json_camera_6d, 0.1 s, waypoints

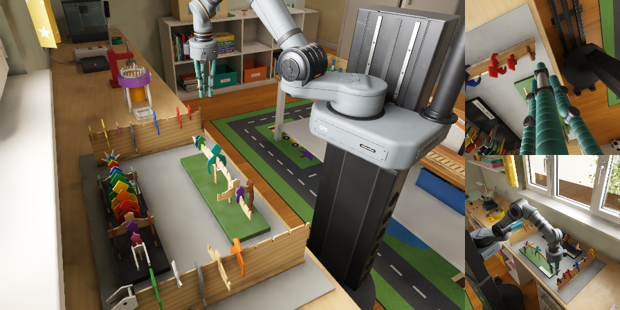R -104 -240 1214, -2 82 57, 69 -41 60, 24. Base. Camera 710, 0 -83 -56
{"arm": {"position": [-0.104, -0.240, 1.214], "rotation": [-0.728, -0.405, 0.553, 0.685, -0.409, 0.603], "gripper": 0.024}, "base": [0.000, 0.000, 0.000]}

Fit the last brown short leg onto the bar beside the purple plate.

{"arm": {"position": [-0.115, -0.215, 1.247], "rotation": [-0.540, -0.507, 0.672, 0.842, -0.307, 0.444], "gripper": 0.024}, "base": [0.000, 0.000, 0.000]}
